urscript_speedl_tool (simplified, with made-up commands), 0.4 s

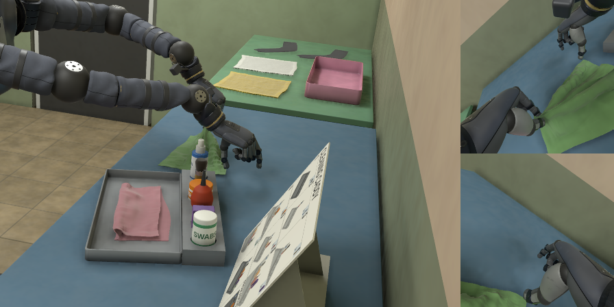R 90 630 1504, 17 98 10, 98 -15 -13, 47, tips 14 6 124, 15 92 125, 6 44 74, -10 41 66, -21 39 59. L -8 607 1724, -1 100 -4, -97 0 26, 0, tips 16 -39 125, 16 -55 126, 7 -45 63, -10 -43 56, -22 -42 51. Base. Camera 669, 3 37 93, 100 -9 0

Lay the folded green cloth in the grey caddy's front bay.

right: speedl(in_tool([0.007, -0.117, -0.052, 0.14, -0.01, 0.13]), a=5)
right: rq_move(143)
right: set_thumb([0.001, 0.008, 0.000])
right: set_index([0.000, -0.013, 0.000])
right: set_middle([0.000, 0.000, 0.000])
right: set_ring([0.000, 0.000, 0.000])
right: set_little([0.000, 0.000, 0.000])
left: speedl(in_tool([0.000, 0.000, 0.000, 0.00, 0.00, 0.00]), a=5)
left: rq_move(255)
left: set_thumb([0.000, 0.000, 0.000])
left: set_index([0.000, 0.000, 0.000])
left: set_middle([0.000, 0.000, 0.000])
left: set_ring([0.000, 0.000, 0.000])
left: set_little([0.000, 0.000, 0.000])
set_base([0.000, 0.000, 0.000])
